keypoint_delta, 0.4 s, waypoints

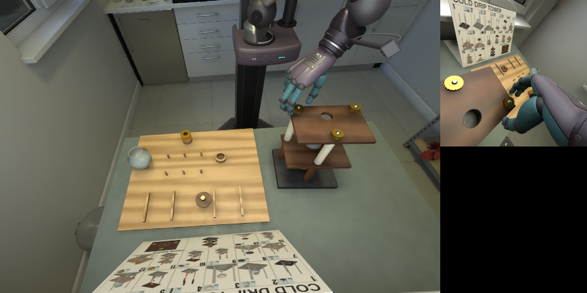R 194 382 402, 0 100 0, -89 0 -45, 54, tips 15 12 124, 24 81 125, 6 81 126, -10 40 66, -21 39 60. Base. Camera 662, -4 82 58, 100 5 0

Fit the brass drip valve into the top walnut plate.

R484469504503499506498499494t500500499i500500500m500500499r500500499l500500500
